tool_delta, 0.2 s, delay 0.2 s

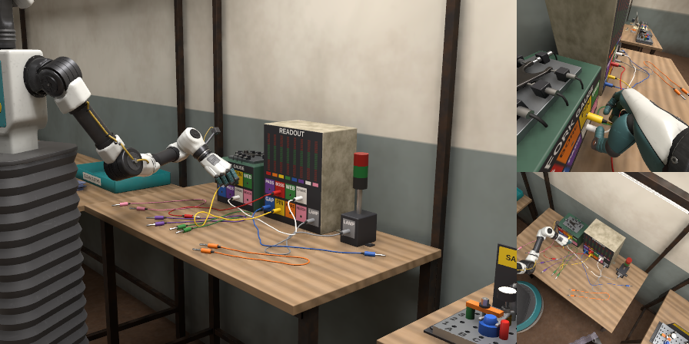R -97 491 2073, 37 88 31, 64 0 -77, 15, tips 19 26 107, 17 67 108, 6 44 78, -10 41 65, -21 40 59. Base. Camera 1435, 0 21 98, 100 0 0

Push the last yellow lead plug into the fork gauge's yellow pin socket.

R495500498500499499497t499501500i500499500m500499497r500500500l500500500
